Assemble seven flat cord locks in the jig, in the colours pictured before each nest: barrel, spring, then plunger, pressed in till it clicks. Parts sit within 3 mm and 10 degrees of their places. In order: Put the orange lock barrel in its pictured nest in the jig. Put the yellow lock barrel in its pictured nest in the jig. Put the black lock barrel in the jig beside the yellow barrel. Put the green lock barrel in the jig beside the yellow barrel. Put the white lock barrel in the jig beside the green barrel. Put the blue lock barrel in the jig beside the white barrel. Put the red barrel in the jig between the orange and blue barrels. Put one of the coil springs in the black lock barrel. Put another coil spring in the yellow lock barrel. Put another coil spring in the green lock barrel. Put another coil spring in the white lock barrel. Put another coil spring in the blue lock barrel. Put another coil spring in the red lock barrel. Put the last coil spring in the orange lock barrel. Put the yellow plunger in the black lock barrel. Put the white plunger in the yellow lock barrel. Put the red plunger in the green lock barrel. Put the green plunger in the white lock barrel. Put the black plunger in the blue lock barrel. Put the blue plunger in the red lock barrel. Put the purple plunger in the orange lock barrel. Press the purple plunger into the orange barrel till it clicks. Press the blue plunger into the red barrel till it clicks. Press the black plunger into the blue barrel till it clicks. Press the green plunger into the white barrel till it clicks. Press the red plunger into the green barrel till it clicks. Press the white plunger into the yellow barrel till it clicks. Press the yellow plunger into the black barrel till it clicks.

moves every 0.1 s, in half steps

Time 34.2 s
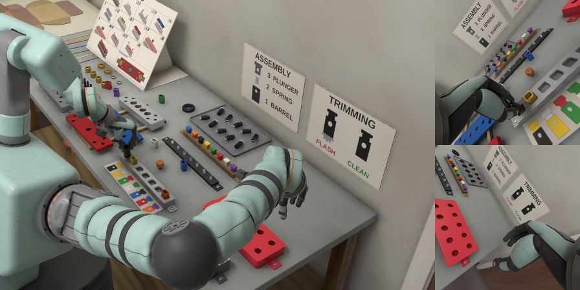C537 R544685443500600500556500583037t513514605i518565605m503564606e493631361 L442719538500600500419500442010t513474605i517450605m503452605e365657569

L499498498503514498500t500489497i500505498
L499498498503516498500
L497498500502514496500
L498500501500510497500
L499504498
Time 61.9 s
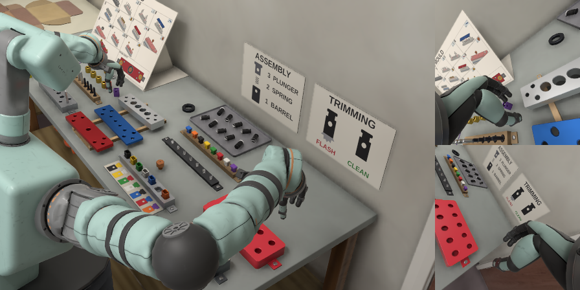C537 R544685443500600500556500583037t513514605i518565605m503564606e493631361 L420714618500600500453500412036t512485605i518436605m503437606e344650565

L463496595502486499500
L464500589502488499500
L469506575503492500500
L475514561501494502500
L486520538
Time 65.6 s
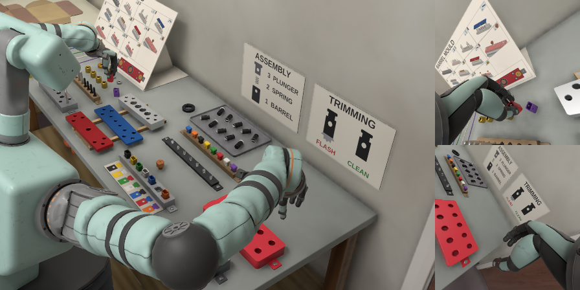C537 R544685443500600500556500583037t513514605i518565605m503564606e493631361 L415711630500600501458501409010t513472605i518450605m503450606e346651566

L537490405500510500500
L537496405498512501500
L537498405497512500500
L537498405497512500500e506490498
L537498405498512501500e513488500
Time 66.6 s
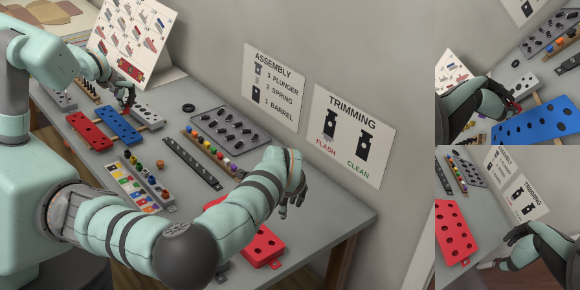C537 R544685443500600500556500583037t513514605i518565605m503564606e493631361 L437710578500600501439501421010t512472605i518449605m503450606e349647566

L535498407499512498500
L537498408497512500500e555494507
L538496407498512501500
L535496407498510501500
L535498407499510498500
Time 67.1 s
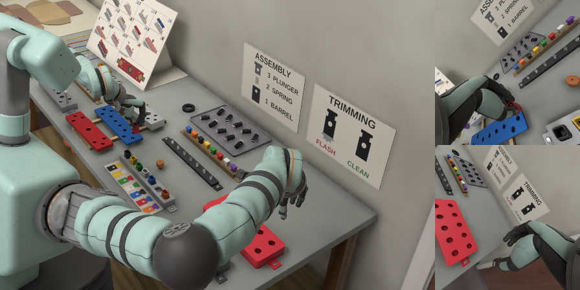C537 R544685443500600500556500583037t513514605i518565605m503564606e493631361 L448710552500600500431500427010t512472605i518450605m503450606e364646568

L535498407499512498500
L535498407498512501500
L535496407500512500500
L534498408499512498500
L534498408499512498500
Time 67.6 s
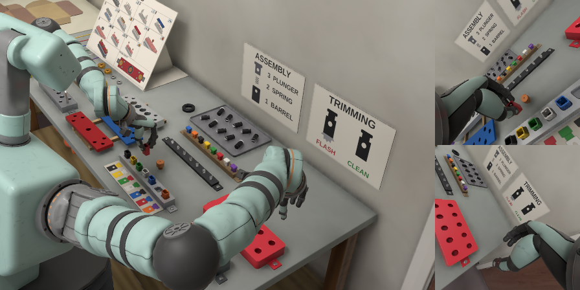C537 R544685443500600500556500583037t513514605i518565605m503564606e493631361 L458710526500600500423500436010t512472605i518450605m503450606e388645564

L535498409500510500500
L535498409500508500500
L531502415497508500500
L524512432
L516524451499502498500
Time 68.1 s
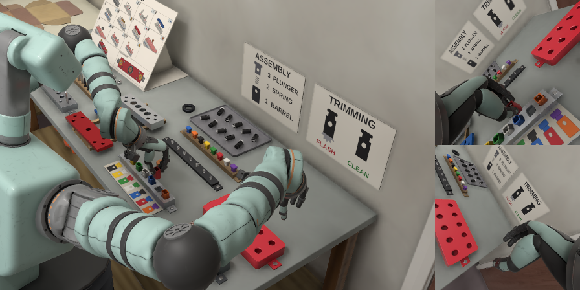C537 R544685442500600500556500583037t513514605i518565605m503564606e493631361 L467713504500600500420500441010t512472605i518450605m503450606e410644552

L508528474
L501526492
L497516500
L496506501
hold
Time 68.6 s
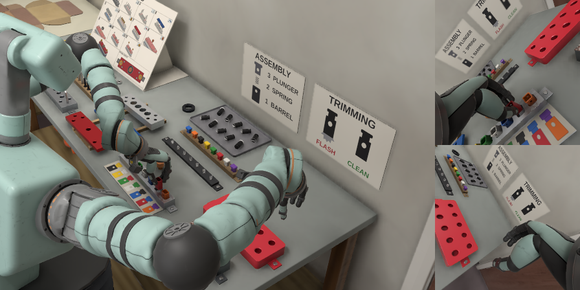C537 R544685443500600500556500583037t513514605i518565605m503564606e493631361 L468718502500600500419500441010t512472605i518450605m503450606e415649550

L497498500
hold
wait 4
L497498502
hold
L496498501
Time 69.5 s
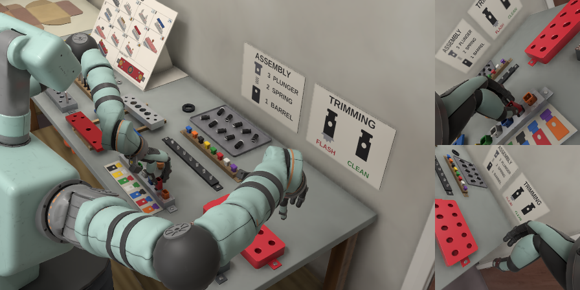C537 R544685443500600500556500583037t513514605i518565605m503564606e493631361 L468719502500600500419500441010t512472605i518450605m503450606e414649550

hold
hold
L496500498502504499500
L495504496503508498500
L496508498
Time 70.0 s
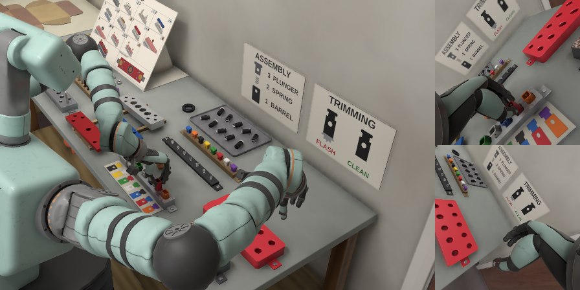C537 R544685443500600500556500583037t513514605i518565605m503564606e493631361 L468719502501600501418501443010t512472605i518450605m503450606e414650550

L497510500
L497510500
L497508500
L497504500
L497502500t501488496i499508497
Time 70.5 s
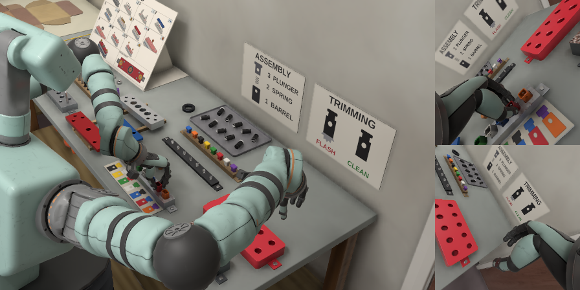C537 R544685443500600500556500583037t513514605i518565605m503564606e493631361 L468722502501600501417502444010t512472605i518450605m503450606e415652550

hold
hold
hold
L497498500t501494498i500504499m500502499
Lt500499500i501500500m500501500
Lt500501500i500499500m500499500
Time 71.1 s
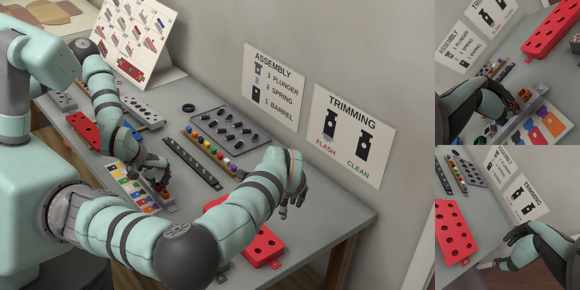C537 R544685443500600500556500583037t513514605i518565605m503564606e493631361 L468723502501600501417502444011t513473605i518449605m503449606e415653550

L497498500t500501500i500498500m500498500
Lt500502500i499498500m500497500
L497496500t500503500i500497500m500497500
L497490500t500507500i500492500m500492500
L497480500i500494500
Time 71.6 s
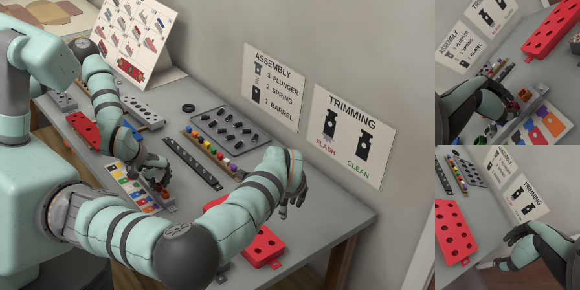C537 R544685443500600500556500583037t513514605i518565605m503564606e493631361 L468722502501600501417502444019t512477605i518445606m503445606e415652550

L497472500
L497466500
L498468501
L498476501
hold
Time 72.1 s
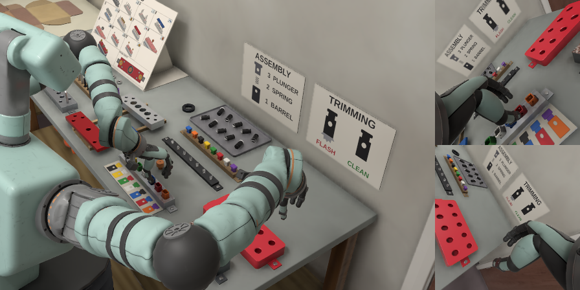C537 R544685443500600500556500583037t513514605i518565605m503564606e493631361 L468716502501600501417502444028t512481605i518441606m503440606e413647550

L497494500
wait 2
Li500499500m500501499
Lt500503500i499495501m500504498
Lt500512501i498486501m501515488
Lt500522500i496479500m501522474
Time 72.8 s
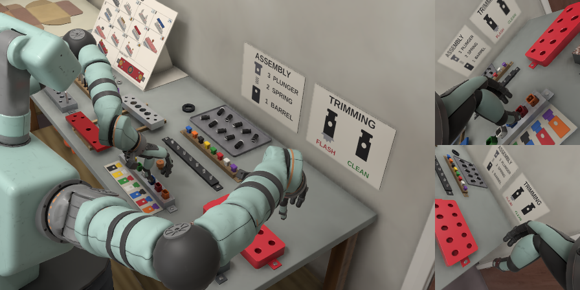C537 R544685443500600500556500583037t513514605i518565605m503564606e493631361 L468715502501600501417502444031t512484605i517436606m503445603e413646550

Lt501524499i496476498m502519466
Lt501520497i497483497m501509472
Lm501502482
hold
Lm500500495
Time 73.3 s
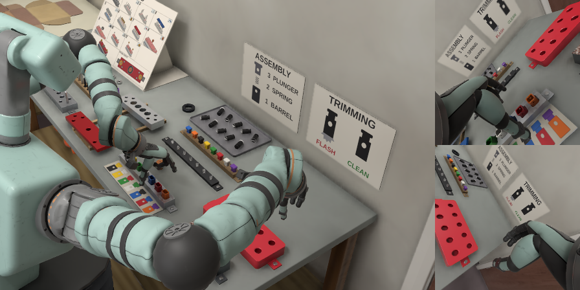C537 R544685443500600500556500583037t513514605i518565605m503564606e493631361 L468715502501600501417502444060t513510603i513412604m505463565e413646550

Lm500500498
hold
hold
L498498511t500494501i500505501
L498498524t500490499i500511496
L500496540500500497500t500486494i500516489
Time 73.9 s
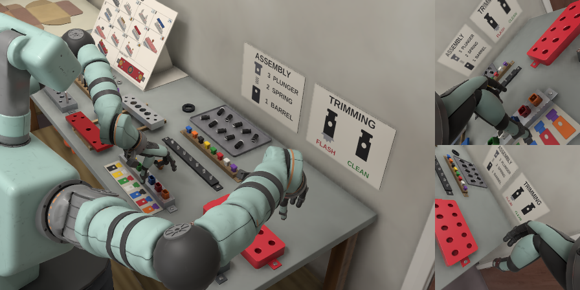C537 R544685442500600500556500583037t513514605i518565605m503564606e493631361 L468715504501600501417502444057t513508603i513414604m505463563e411647552

L502496556t500485487i500514487
L502498570500498497500t500488488i500511490
L502498580502498496500t500489492i501510496
L503496585t500490497i501510499
L503496588503498498500t501488499i501512500
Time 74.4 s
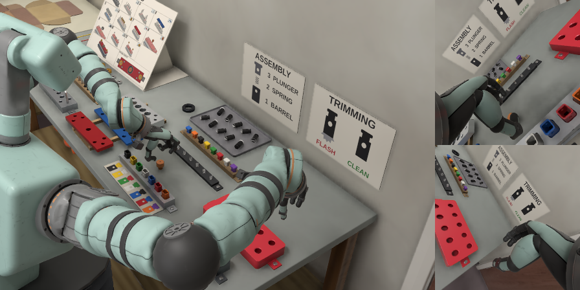C537 R544685443500600500556500583037t513514605i518565605m503564606e493631361 L469715525504600502418504443024t513487591i514437591m505463563e397651562

L503498588t501489500i500508500
L503498585502498496500e456508518
L503500585502498496500i501503500e461508514
L503504585i500501500e464510512
L501514579503498498500t500504499i501505499m500500499
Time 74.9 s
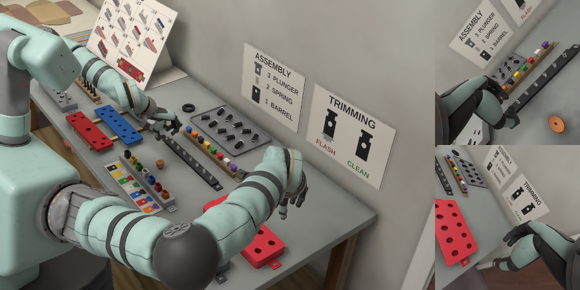C537 R544685443500600500556500583037t513514605i518565605m503564606e493631361 L471716549506600503419506442008t514476591i515446592m505463563e384653567

L501524569t500502500i500501500m500500499
L501534549502500496500t500500499m500501500
L500538527t500496499i500502499m500500499
L498532514t500499500i499500500m500500501
L498522504t500499500i500501500
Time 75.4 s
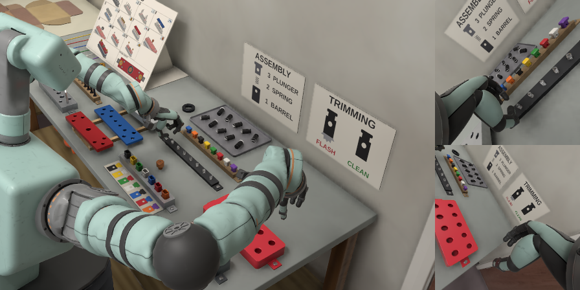C537 R544685443500600500556500583037t513514605i518565605m503564606e493631361 L472724561507600505419509442007t514476590i515448591m505464562e381660568

L497512500t501496499i501504499m500500499
L497504500t501500500i500501500m500499500
L497502500t500499500i500499500
Lm500500501
hold
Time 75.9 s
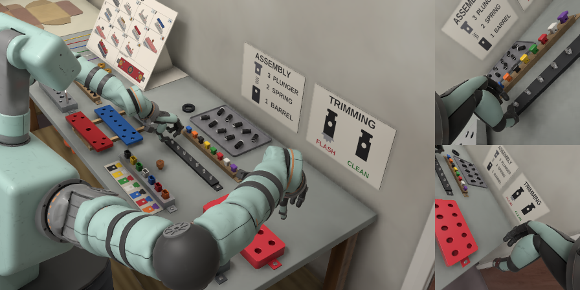C537 R544685443500600500556500583037t513514605i518565605m503564606e493631361 L471728561508600505419509442006t515474590i515448591m505463562e381661568

hold
hold
L502504496500498500500
L505510494
L502512496
L499510498
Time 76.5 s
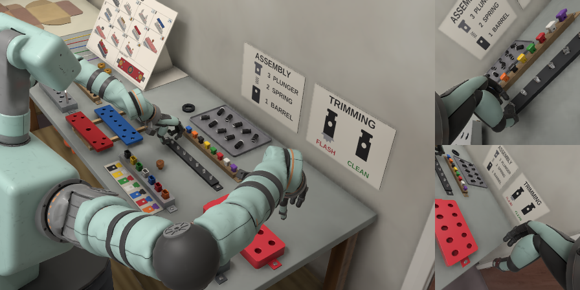C537 R544685443500600500556500583037t513514605i518565605m503564606e493631361 L472730560507600505420509441006t515474590i515448591m505463562e383663568

L497506500
hold
L497498500
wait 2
Lt500495500i500504500
hold
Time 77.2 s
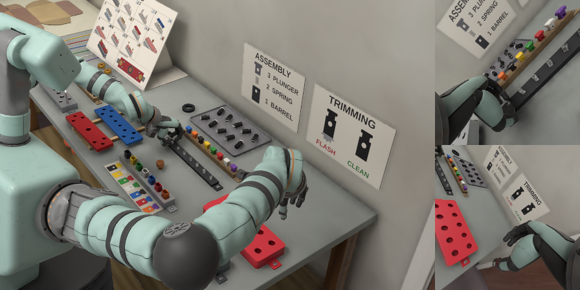C537 R544685443500600500556500583037t513514605i518565605m503564606e493631361 L472731560507600505420509441003t514472590i515449591m505463562e383664567

Li500505500
Lt500497500i500505500
Lt500503500i500503500
Lt500500499i500501499m500500499
Lt501498498i501501498m500500497
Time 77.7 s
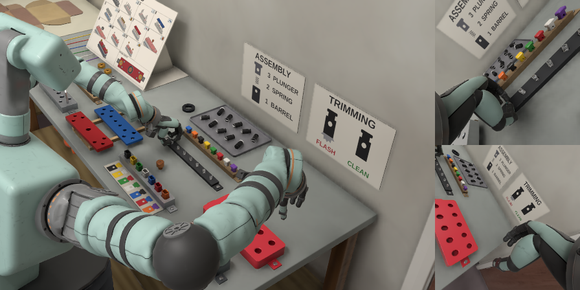C537 R544685443500600500556500583037t513514605i518565605m503564606e493631361 L472731560507600505420509441000t514471590i515453592m505464562e383664567

Lt501495498i501503498
L497496500m500500497
L497492500m500500497
L497486500
L497478500t500497499m500500497
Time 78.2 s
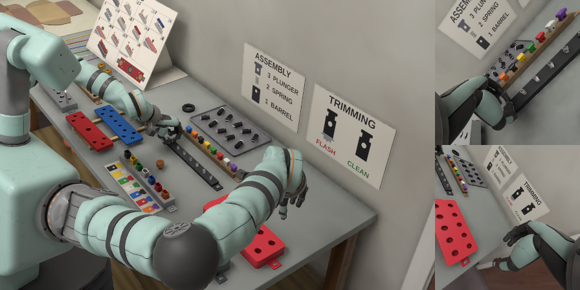C537 R544685443500600500556500583037t513514605i518565605m503564606e493631361 L472729560507600505420509441000t515470590i516453591m505463557e383663568

L493468498
L486458491m500500498e493468500
L469456478
L447462465501500502500
L431474454
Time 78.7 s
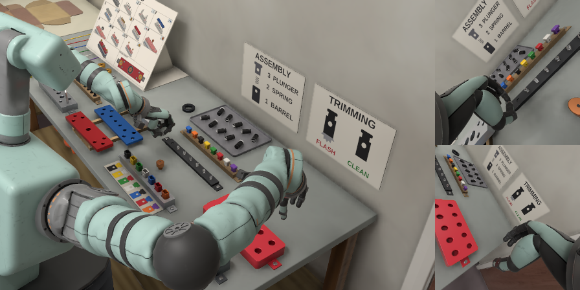C537 R544685443500600500556500583037t513514605i518565605m503564606e493631361 L464720554507600506420509441000t515469590i516453591m505463555e378656568

L425488449
L427496452
L433500457
L443500463
L453500467e486494501
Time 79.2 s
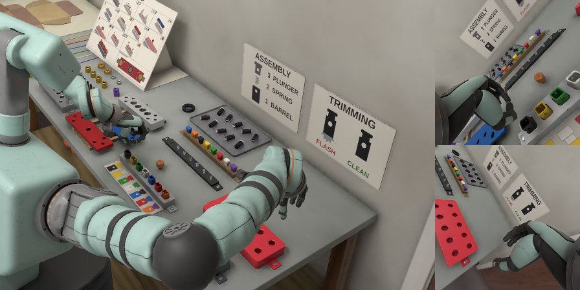C537 R544685443500600500556500583037t513514605i518565605m503564606e493631361 L446719542507600506420509441000t515469590i516453591m505463555e368654569

L463502473
L473506483
L483506490
L491504494498502501500
L496502498
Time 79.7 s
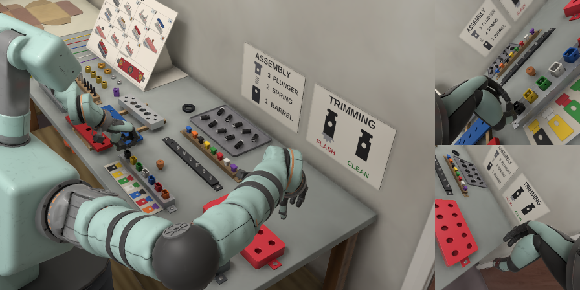C537 R544685443500600500556500583037t513514605i518565605m503564606e493632361 L441721539507600505419508442000t515469590i516453591m505463555e366655569

L497500500500500500500
hold
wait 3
L500502497
L502506496
L499508498
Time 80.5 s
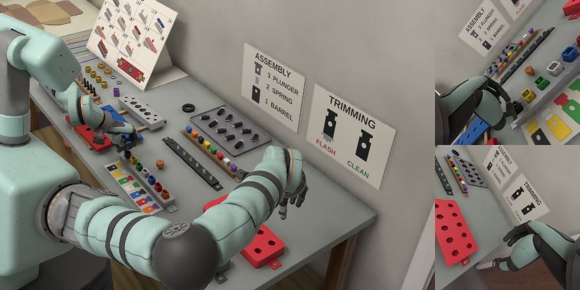C537 R544685443500600500556500583037t513514605i518565605m503564606e493632361 L442722539507600505419508442000t515469590i516453591m505463555e366656569

L497506500
L497504500
hold
hold
L499498498
hold
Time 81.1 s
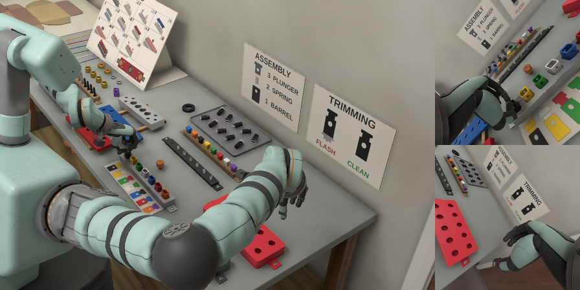C537 R544685443500600500556500583037t513514605i518565605m503564606e493632361 L442724539507600505419508441000t515469590i516453591m505463555e367657570

hold
Lt501497499i500502499m500499499
L497500500t500499500i500501500m500500499
Lt500501500i500499500m500501500
Lt500502500m500501501
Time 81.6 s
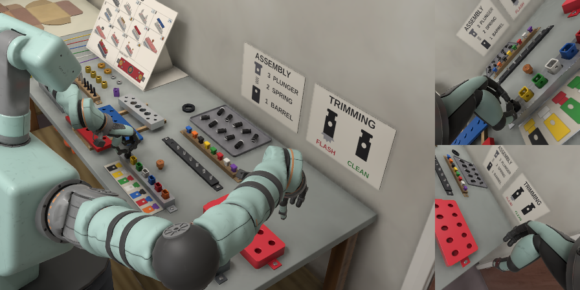C537 R544685443500600500556500583037t513514605i518565605m503564606e493632361 L442724539507600505419508441000t515470590i516452591m505464555e367657570

Lt500503500i500498500
Lt500503500i500497500
Lt500503500
L497494500t500503500
L499484498
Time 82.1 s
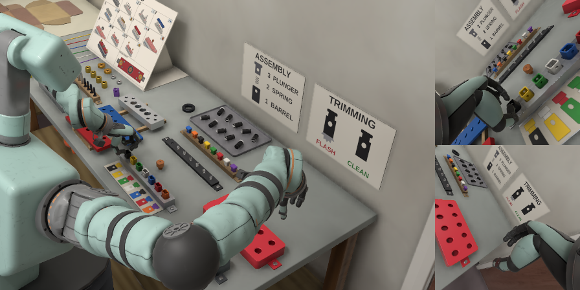C537 R544685443500600500556500583037t513514605i518565605m503564606e493632361 L442723539507600505419508441005t515474590i516449591m505464555e367657570

L506476501t500500501i499498500m500500503
L531482515m500500505
L557492527m500500505
L578496535m500499504
L587496537e557502493
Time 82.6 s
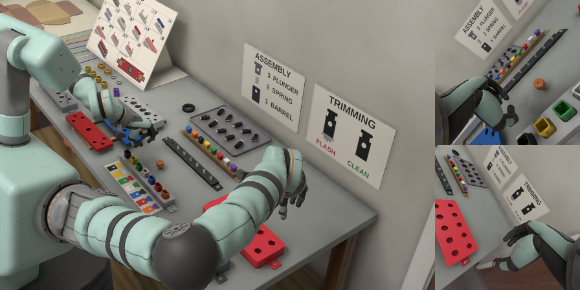C537 R544685443500600500556500583037t513514605i518565605m503564606e493632361 L456721545506600505419508441006t515474591i515447591m505464561e373656569

L587498537e560504490
L582500537m500500501e554510490
L568508532500498497500
L552516526
L531524515
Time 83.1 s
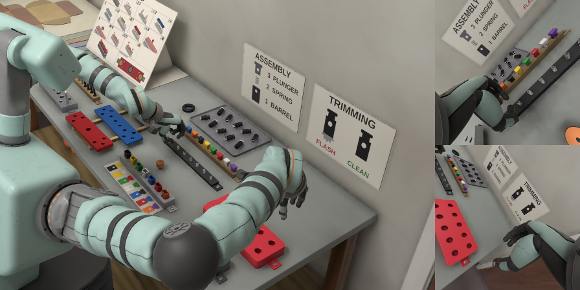C537 R544685443500600500556500583037t513514605i518565605m503564606e493631361 L475724553506600505420508441006t515474591i515447591m505463562e387659566

L512524506
L502516503
L498506501
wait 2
L497498500
hold
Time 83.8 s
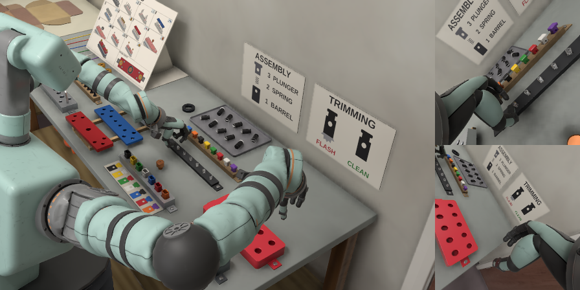C537 R544685443500600500556500583037t513514605i518565605m503564606e493631361 L477728554507600505420509441006t515474591i515447591m505463562e389662566

hold
hold
L500504497
L502512496500502500500
L500512497
L499510498
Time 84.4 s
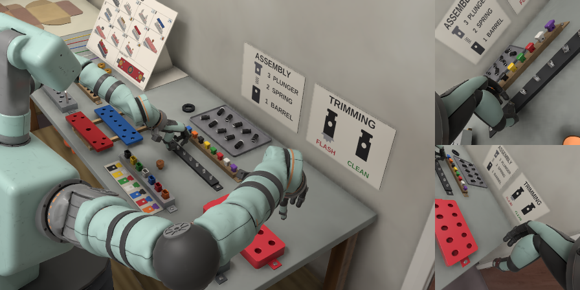C537 R544685443500600500556500583037t513514605i518565605m503564606e493631361 L477730554507600505419508441006t515474591i515447591m505463562e390664566

L497506500
hold
L497498500
hold
Lt500501500
hold
Lt500498500i500503500
Lt500496500i500505500
hold
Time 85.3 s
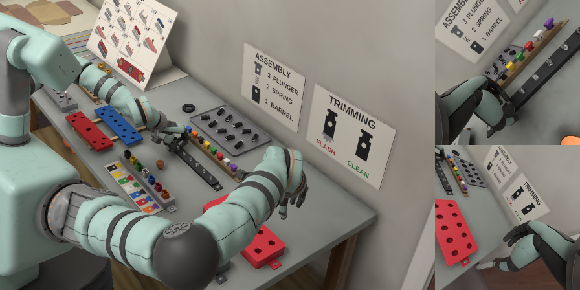C537 R544685443500600500556500583037t513514605i518565605m503564606e493631361 L477731553507600505419508441003t515472590i515449592m505463562e390665566

Lt500497500i501505500
Lt500498500i501505500
Lt500501500i500501500
Lt500499498i500502498m500500499
Lt500498498m500500497
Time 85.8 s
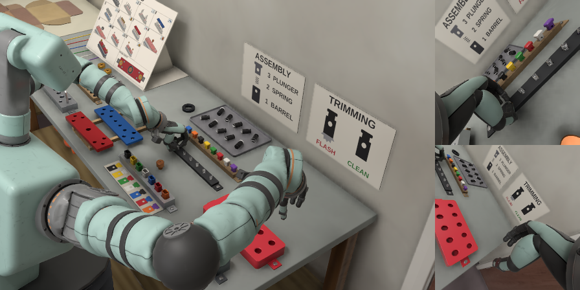C537 R544685443500600500556500583037t513514605i518565605m503564606e493631361 L477731553507600505419508441000t514471590i515453591m505463562e390665566

Lt501496498i501504498
L497494500m500500497
L497488500i501503499m500500497
L497482500t500498500i500501500
L496474498
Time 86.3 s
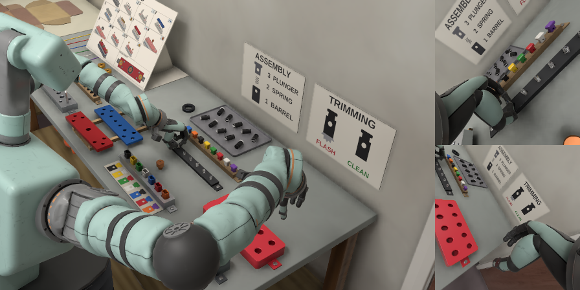C537 R544685443500600500556500583037t513514605i518565605m503564606e493631361 L477729554507600505419508441000t515470590i516454591m506463557e389664566

L490462493
L479454485i500502499e490468503
L457458472e475468506
L439468458e466476508
L429482451500500500500e468482507
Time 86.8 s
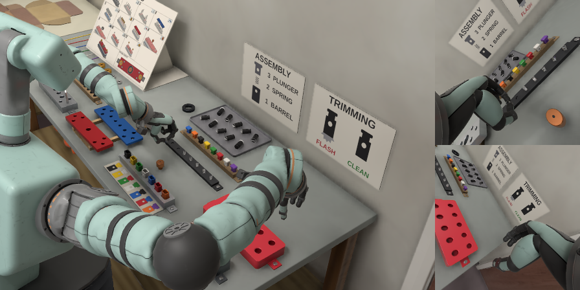C537 R544685443500600500556500583037t513514605i518565605m503564606e493631361 L467719546508600505419509442000t515470590i515453592m506463557e384656567

L425494449t501497499i501503499
L430498452i501503498
L439498458t501496499i501504498m500500499
L449500465500500500500
L457500472m500499498
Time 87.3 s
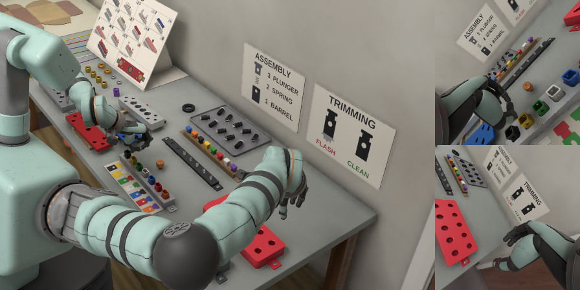C537 R544685443500600500556500583037t513514605i518565605m503564606e493631361 L451719535508600506419510442000t515470590i516454592m506463556e377655568

L467504479
L476506485t500498499i500502499
L487506492m500500501
L495504496
Lm500501502
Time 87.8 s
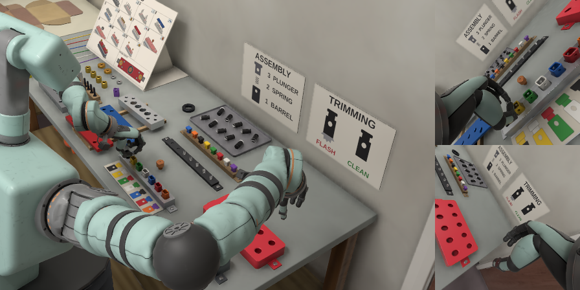C537 R544685443500600500556500583037t513514605i518565605m503564606e493631361 L447721532508600505419509441000t515470590i516453592m506463556e376656569

L497498500
L497498500
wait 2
L499502498
L499506498500498500500
L499506498
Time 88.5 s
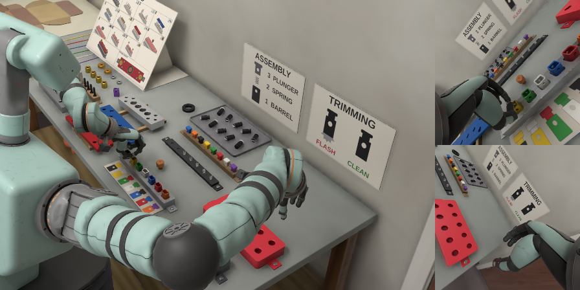C537 R544685443500600500556500583037t513514605i518565605m503564606e493631361 L447722532507600506420509441000t515470590i516453592m506463557e377657569

L499506498
L497504500
L497502500
Le503494500
hold
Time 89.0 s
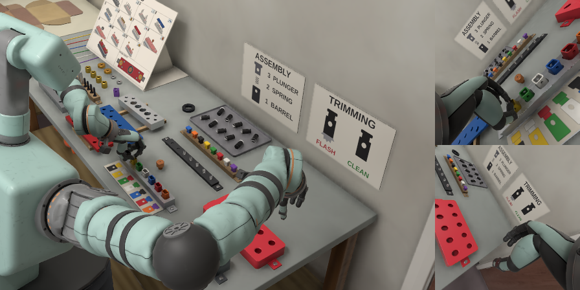C537 R544685443500600500556500583037t513514605i518565605m503564606e493631361 L447724532508600505420509441000t515470590i516453592m506463557e378658568

hold
hold
L498498501t500499499i500501499
Lt500500499i500501500
L497498500t500501500i500499500
Lt500502500i500498500
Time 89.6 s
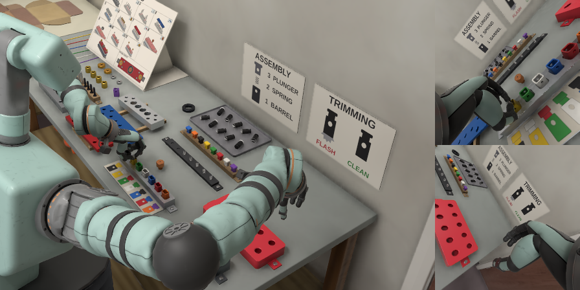C537 R544685443500600500556500583037t513514605i518565605m503564606e493631361 L447724532507600505420509441000t515471590i516453592m506463557e378658568

Lt500502500i500497500
Lt500503500i500497500
Lt500504501i499497500
L497496500
L500486500i500499500
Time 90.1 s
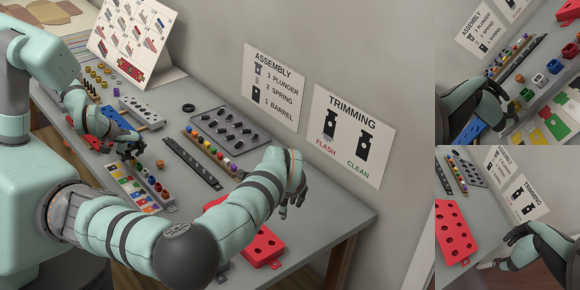C537 R544685443500600500556500583037t513514605i518565605m503564606e493631361 L447723532507600505420509441006t515475591i515449592m506463557e378658568

L505476504t500502500
L533480518t500499500i500499500m500500502
L563492531m500500504
L581496539500502500500m500500504
L588496542m500500503
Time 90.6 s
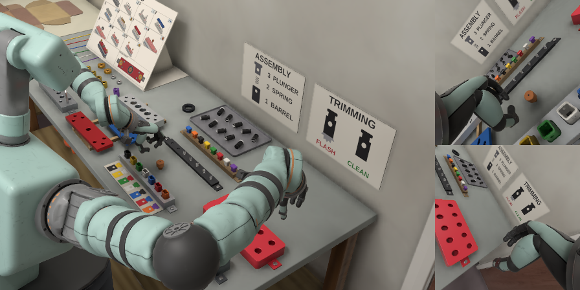C537 R544685443500600500556500583037t513514605i518565605m503564606e493631361 L459721538507600505420508441006t515475591i515448592m506464560e382656567

L589498539m500500502
L581500535e551508485
L565508527
L547518520
L528524511
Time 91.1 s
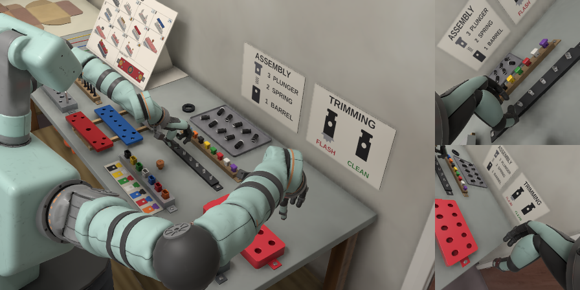C537 R544685443500600500556500583037t513514605i518565605m503564606e493632361 L481724547506600505419508441006t515474591i515447592m506464562e394659564

L511524504
L501516502500500500500
L497506500
L497500500
hold
L497498500
hold
